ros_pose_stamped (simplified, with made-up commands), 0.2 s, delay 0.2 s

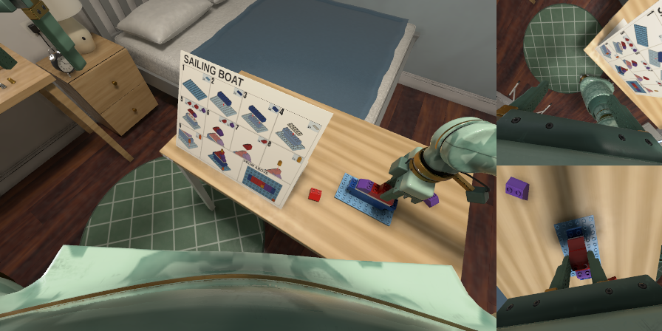R 333 -368 87, 0 0 -100, -87 50 0, 31. L 415 329 379, 0 0 -100, 0 -100 0, 110. Base. Camera 139 -21 561, 47 4 -88, 5 -100 -2
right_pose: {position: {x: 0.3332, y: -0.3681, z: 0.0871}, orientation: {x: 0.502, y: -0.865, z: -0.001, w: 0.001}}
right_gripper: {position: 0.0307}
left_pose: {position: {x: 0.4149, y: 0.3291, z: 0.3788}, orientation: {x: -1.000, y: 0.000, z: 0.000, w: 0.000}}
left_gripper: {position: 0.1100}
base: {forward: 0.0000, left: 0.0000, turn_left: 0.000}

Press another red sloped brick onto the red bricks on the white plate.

right_pose: {position: {x: 0.3338, y: -0.3682, z: 0.0850}, orientation: {x: 0.499, y: -0.867, z: -0.002, w: 0.003}}
right_gripper: {position: 0.0417}
left_pose: {position: {x: 0.4149, y: 0.3290, z: 0.3793}, orientation: {x: -1.000, y: 0.000, z: 0.000, w: 0.000}}
base: {forward: 0.0000, left: 0.0001, turn_left: 0.000}
